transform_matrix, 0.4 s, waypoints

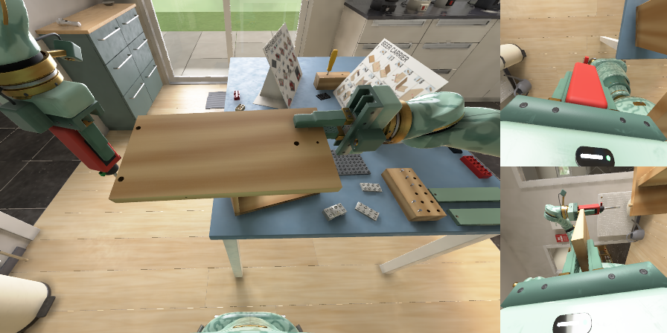R 402 -81 358, -5 100 -2, 16 -1 -99, 15. L 401 283 307, 1 2 -100, -24 -97 -2, 42. Base. Head 0 50. Camera 160 0 548, 64 0 -77, 0 -100 0
right matrix: 0.986 0.160 -0.048 0.402 0.051 -0.014 0.999 -0.081 0.159 -0.987 -0.021 0.358; gripper: 0.015
left matrix: 0.972 -0.236 0.009 0.401 -0.236 -0.972 0.017 0.283 0.004 -0.019 -1.000 0.307; gripper: 0.042
base: 0.000 0.000 0.000
head: -0.001 0.874

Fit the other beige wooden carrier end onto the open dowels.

right matrix: 0.822 0.564 -0.084 0.424 0.074 0.041 0.996 -0.095 0.565 -0.825 -0.008 0.382; gripper: 0.000
left matrix: 0.972 -0.236 0.009 0.401 -0.236 -0.972 0.018 0.283 0.004 -0.019 -1.000 0.308; gripper: 0.032
